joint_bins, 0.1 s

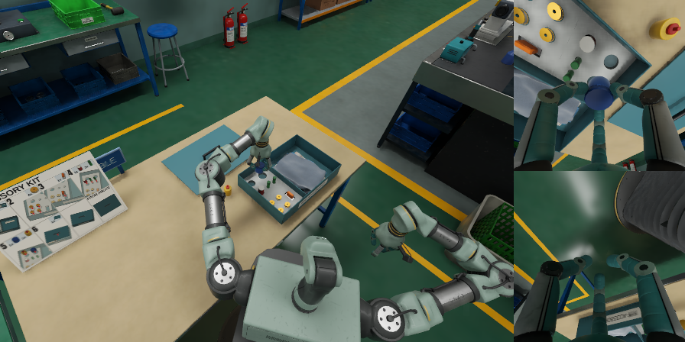R joints 99 64 -76 136 -118 128 119, 330 -282 149, 0 0 -100, 1 100 0, 27, tips 0 -21 146, 19 11 147, -19 11 147. L joints 93 31 -77 68 -140 129 114, 614 236 141, 4 -1 -100, -55 84 -2, 39, tips 0 26 147, 24 -14 146, -25 -15 147. Torso joints 261. Base. Camera -182 113 1062, 63 11 -77, 23 -97 5

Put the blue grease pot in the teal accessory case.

128 128 128 128 128 128 128 48 128 128 128 128 128 128 128 128 128 125 123 128 119 128 123 127 43 128 128 128 128 128 128 128 128 128 128 128 128 128
